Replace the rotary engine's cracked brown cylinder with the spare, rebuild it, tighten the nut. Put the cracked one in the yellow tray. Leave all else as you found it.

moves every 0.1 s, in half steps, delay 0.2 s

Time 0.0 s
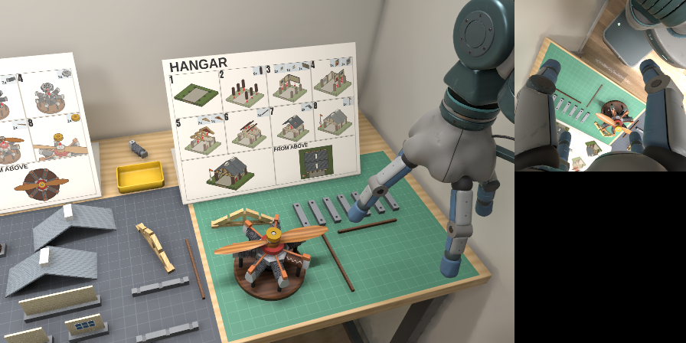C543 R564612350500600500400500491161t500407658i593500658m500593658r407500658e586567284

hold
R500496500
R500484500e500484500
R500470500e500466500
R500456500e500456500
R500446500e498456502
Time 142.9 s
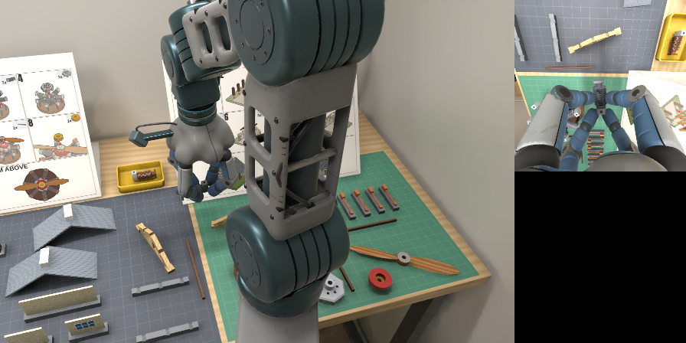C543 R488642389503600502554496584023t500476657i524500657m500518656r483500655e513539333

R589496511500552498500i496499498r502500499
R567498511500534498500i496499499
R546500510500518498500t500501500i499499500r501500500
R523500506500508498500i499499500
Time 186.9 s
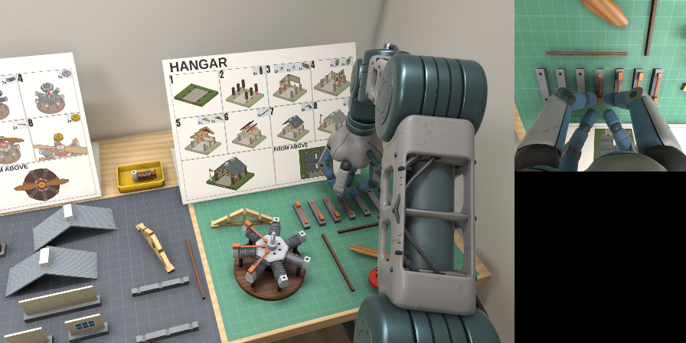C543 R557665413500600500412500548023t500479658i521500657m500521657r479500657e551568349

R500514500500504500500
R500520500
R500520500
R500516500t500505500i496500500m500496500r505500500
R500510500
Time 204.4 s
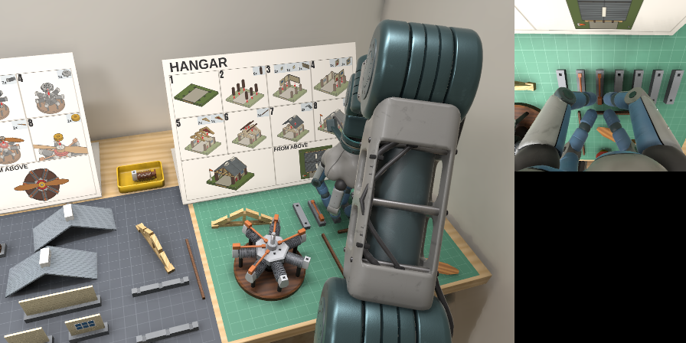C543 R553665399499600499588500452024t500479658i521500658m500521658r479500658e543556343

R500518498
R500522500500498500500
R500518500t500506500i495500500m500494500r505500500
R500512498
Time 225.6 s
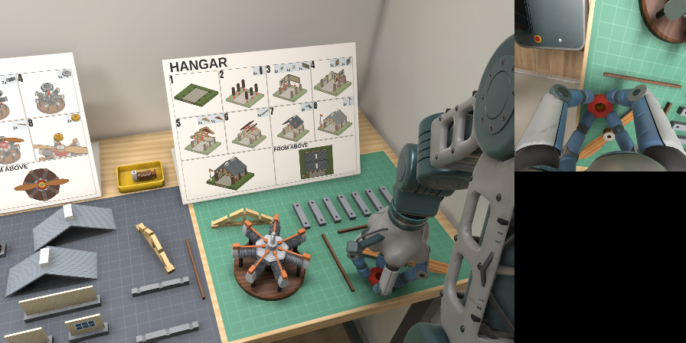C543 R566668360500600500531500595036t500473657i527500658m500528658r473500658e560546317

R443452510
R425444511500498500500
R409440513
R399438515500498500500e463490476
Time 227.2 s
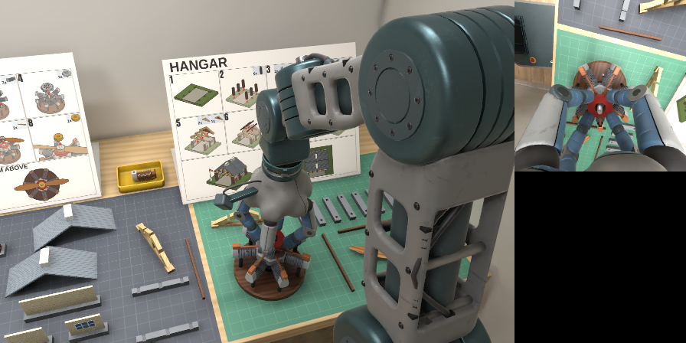C543 R516651368500600500528500596036t500473657i527500658m500528658r473500658e536542314

R500500500
R500502500
R500502500502500500500i492500497m500494497r507500498
R500504500
hold
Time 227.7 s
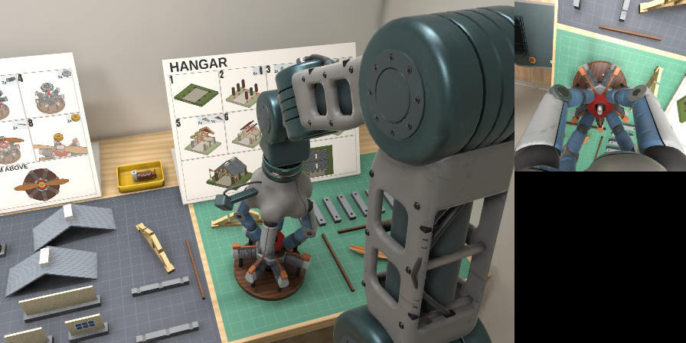C543 R516652368500600501528500596036t500473657i527500658m500528658r473500658e536542314

R500504500
R500504500
R500504500
R500504500
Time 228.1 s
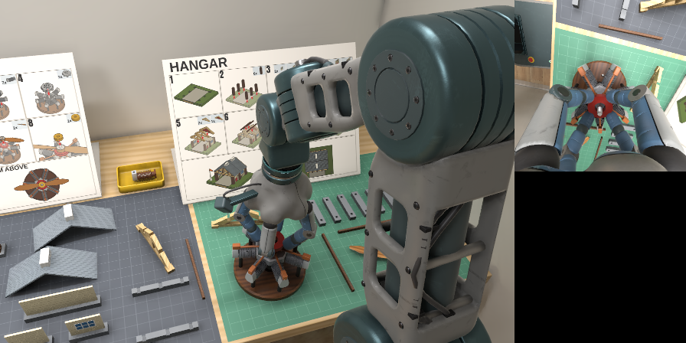C543 R516652368500600501528499596036t500473657i527500658m500527657r473500658e536542314

hold
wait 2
R500502500
R500504500t500503499i494500498m500496498r506500498
Rt500501499i498500499m500499499r502500499
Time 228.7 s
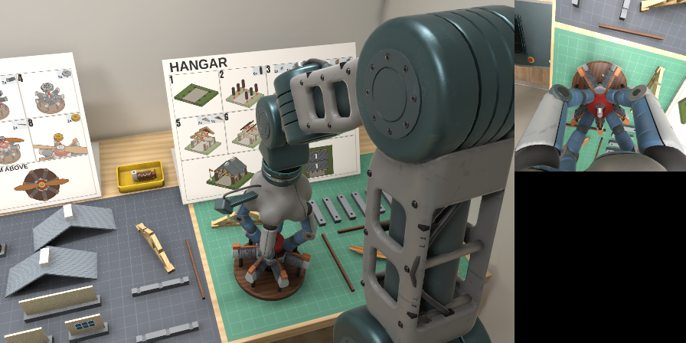C543 R516653368500600501528499596036t500473657i527500658m500527657r473500658e535542315

Rt500499500i501500500m500501500r499500500
R500500500t500497500i503500500m500503500r496500500
R500498500t500495500i505500500m500505500r494500500
R500484500t500490500i511500499m500511500r488500500
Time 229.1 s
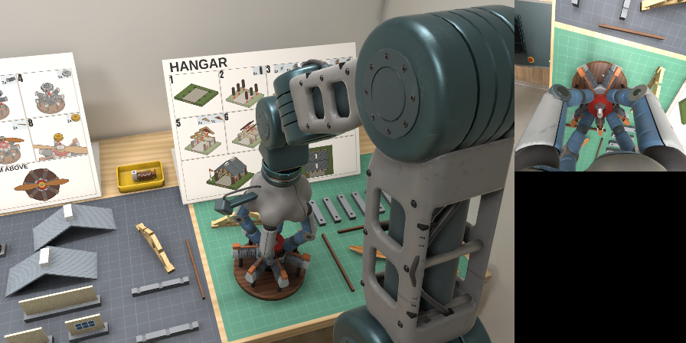C543 R516653368500600501528499596038t500472657i528500658m500528657r472500658e535542315

R502470502500498500500t500501500i500500499m500499501r500500499
R514456502500494500500t500504500r504500500
R535450502500488500500i495500500m500494500
R570462504500474500500r503500500
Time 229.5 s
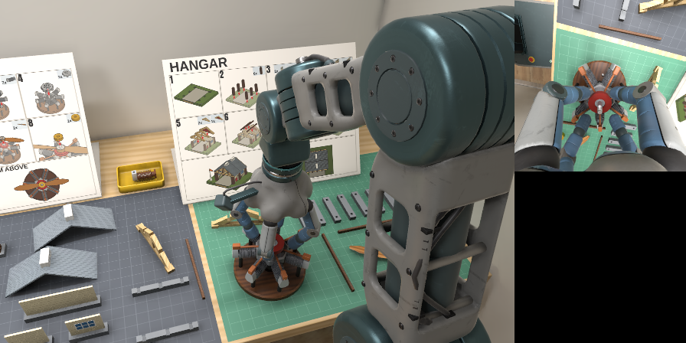C543 R516650368500600501527499596051t500465658i535500658m500535657r464500658e536541313

R601484509498462498500
R617508511498456498500
R622526512500454500500
R623538510500454500500
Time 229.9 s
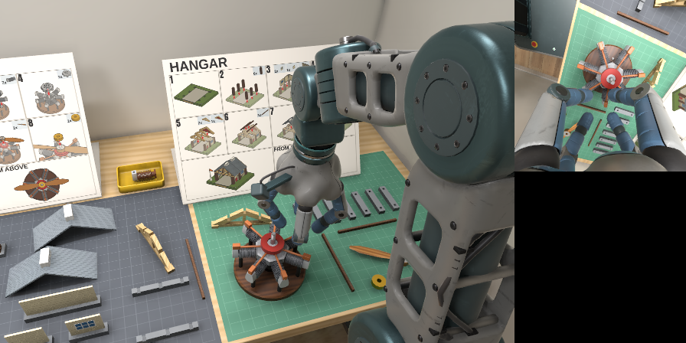C543 R530643369500600501509499600041t500470657i530500657m500530657r470500658e543540308

R622544512500454498500e557520527
R617550511500454498500
R613552509500456498500
R599552510500462498500
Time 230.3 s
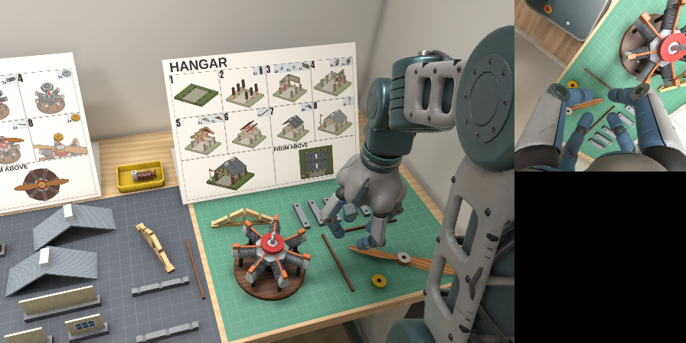C543 R553649371499600500480499598041t500470657i530500658m500530657r470500658e555543312

R583550508502468498500
R556542505502478500500
R533534503502488500500
R514520502502494498500
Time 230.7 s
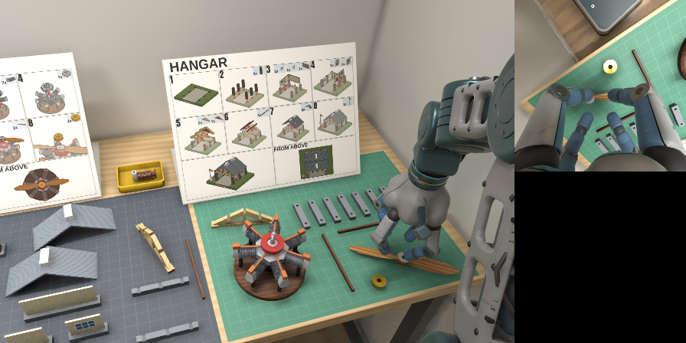C543 R577661373500600499449500586041t500470657i530500657m500530657r470500658e565550319

hold
hold
R498500500
hold
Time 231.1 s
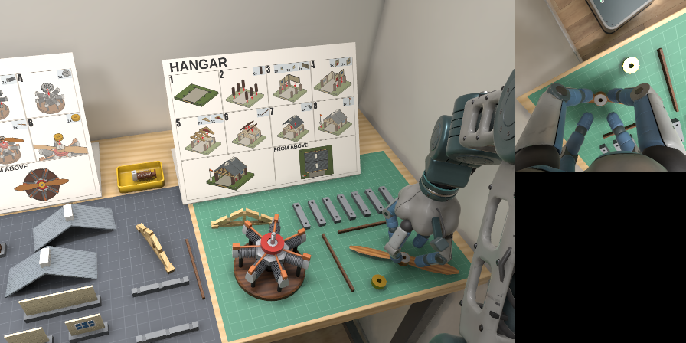C543 R582666374500600500444500583041t500470657i530500657m500530657r470500658e568552322

R498506500
R500516500
R500524500t500505500i495500500m500495500r505500500
R500524500
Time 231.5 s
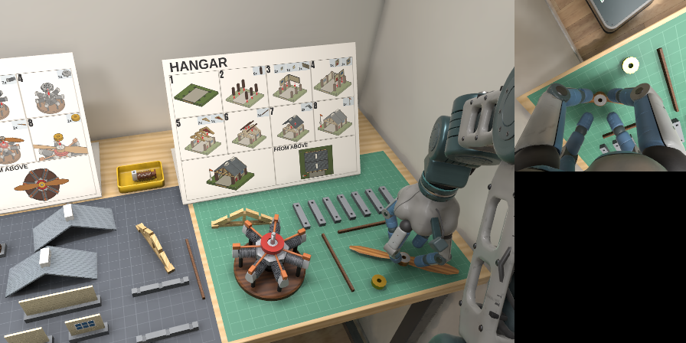C543 R582666374500600500444500583041t500470657i530500657m500530657r470500658e568552322

R500518500t500505500i495500500m500495500r505500500
R500512500t500505500i495500500m500495500r505500500
R500506500t500505500i495500500m500495500r505500500
Rt500505500i495500500m500495500r505500500
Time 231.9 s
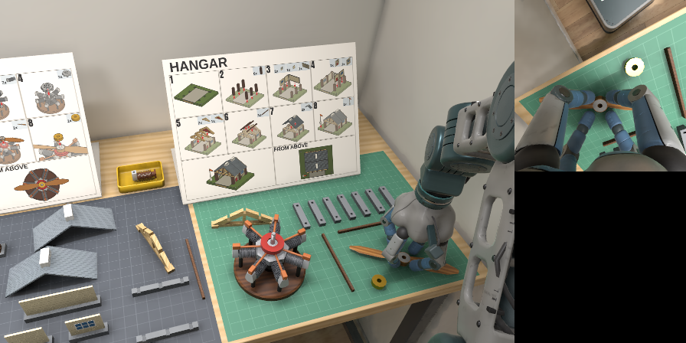C543 R582671374500600500444500583031t500475658i526500658m500525657r474500658e569554325

Rt500505500i495500500m500495500r505500500
Rt500501500i499500500m500499500r501500500
Rt500504498i494500497m500494497r505500497
Rt500507496i490500495m500489495r510500495
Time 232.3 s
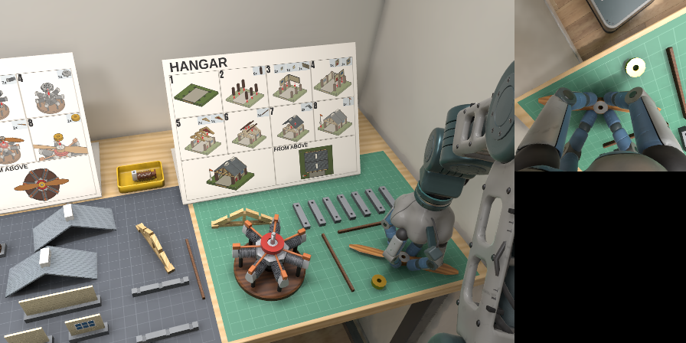C543 R582671374500600500444500583023t500480658i521500658m500521658r479500658e569555325

Rt500509495i487500493m500487493r513500493
R500500500t500508496i488500494r512500494
R500488500
R498474498r511500495
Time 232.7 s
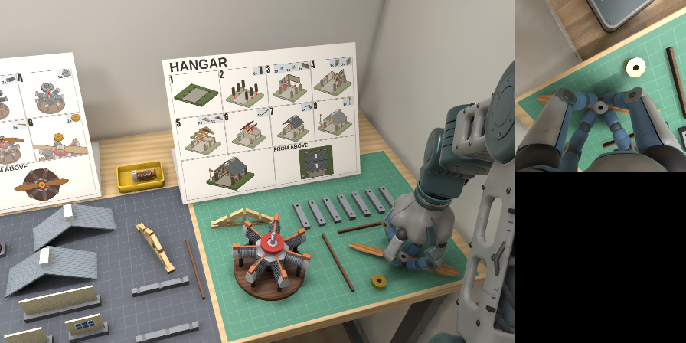C543 R582672374500600500444500583021t500481657i520500657m500521658r480500657e569555325

R489456498500498500500
R479442497500494500500
R457428497500488500500
R436422495498484500500
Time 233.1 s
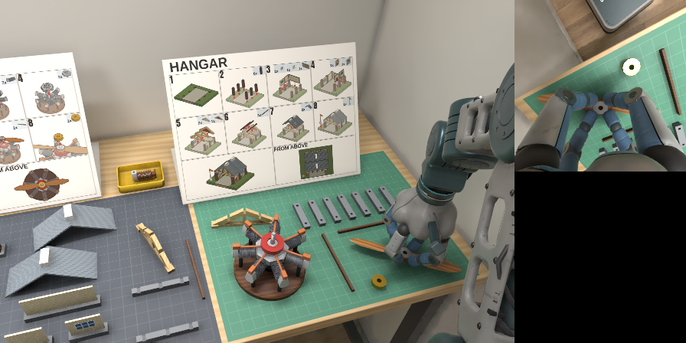C543 R581667373500600500444500583021t500481657i520500657m500520657r480500657e568552322

R414426492498478500500
R399436493500474500500
R389448490500472500500
R383456491498472500500
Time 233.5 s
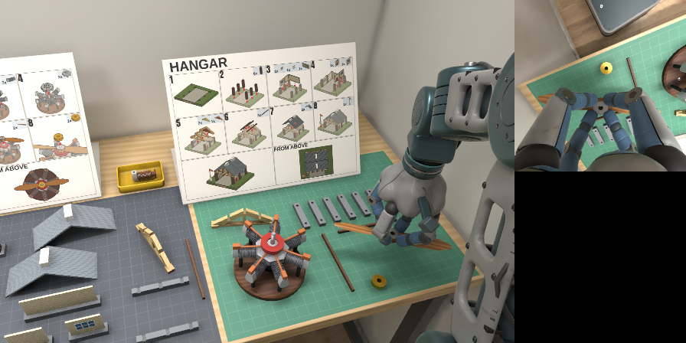C543 R568651372500600501434500576021t500481657i520500657m500520657r480500657e560545313

R381464492498470500500e464492482
R381474490500470500500e468496489
R384484487500470502500
R391492490500472502500
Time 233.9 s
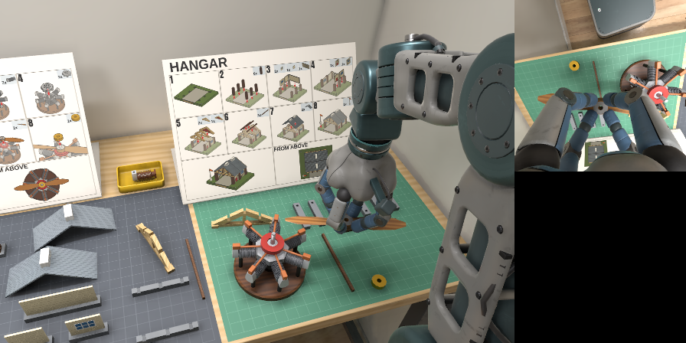C543 R544641370501600501420500560021t500481657i520500657m500520657r480500657e551541307

R408504493500476500500
R430514494500482500500
R461522496
R486522498498496502500
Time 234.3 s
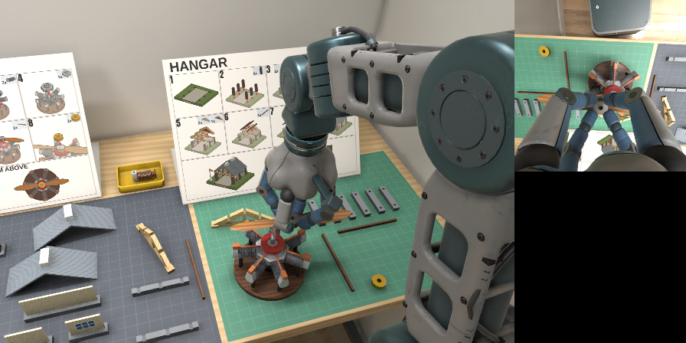C543 R522639368501600502410500543021t500481657i520500657m500520657r480500657e544541307

R498514500
hold
hold
hold
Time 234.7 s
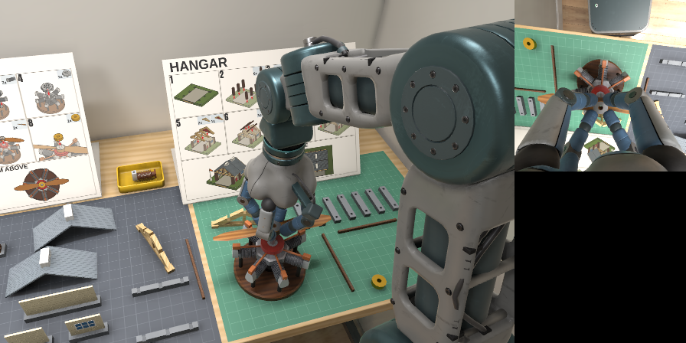C543 R516643368500600501408500538021t500481657i520500657m500520657r480500657e541542310

R500502500502498500500
R500506498502496500500
R502508498500494500500
R502510500
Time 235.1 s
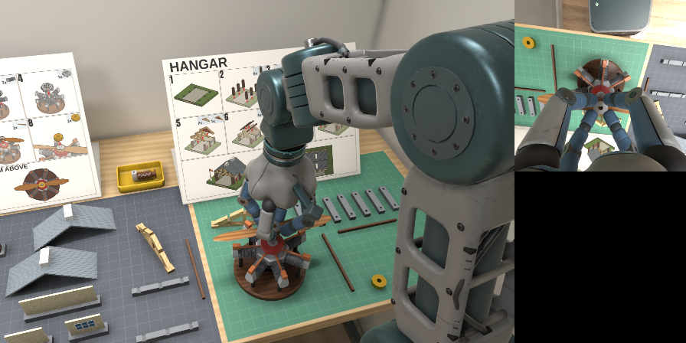C543 R516644368500600502407499538021t500481657i520500657m500520657r480500657e541542310

R500510500
R500510498
R500512500
R500512500
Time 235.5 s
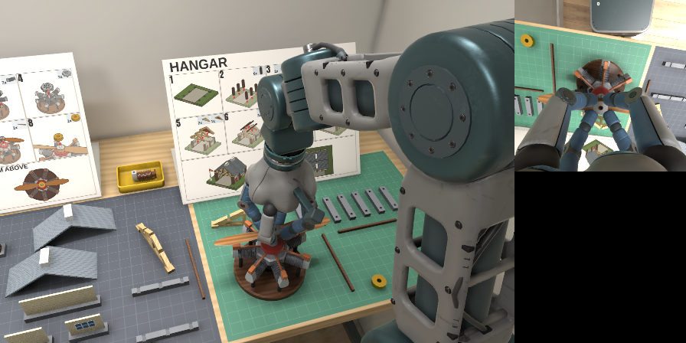C543 R516646367500600501407499536021t500481657i520500657m500520657r480500657e541542310

R500510500
R500510500
R500508500
hold
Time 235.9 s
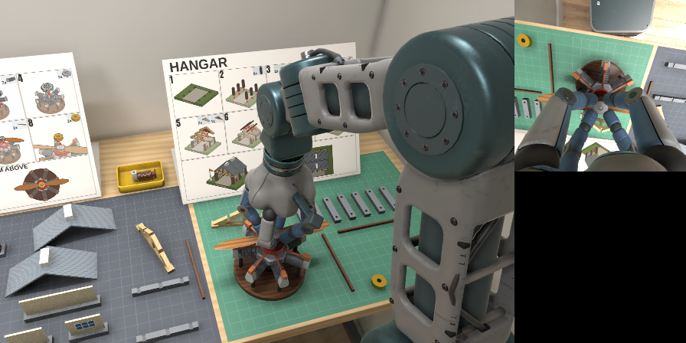C543 R516648367500600501407500536021t500481657i520500657m500520657r480500657e540542312

hold
R498502500
hold
R498500500
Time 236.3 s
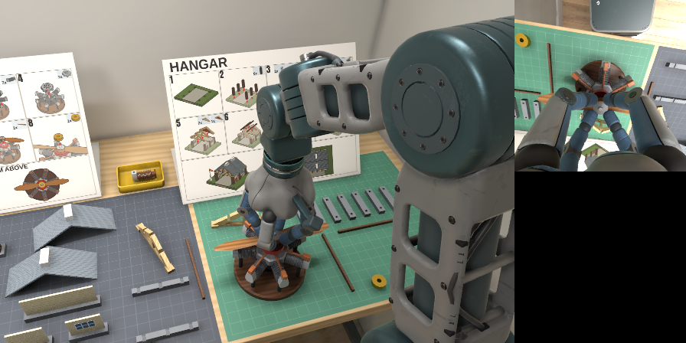C543 R516649367500600501407500536021t500481657i520500657m500520657r480500657e540542312

R498500500
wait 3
R500500500
hold
hold
R500506500
R500512500
R500512500
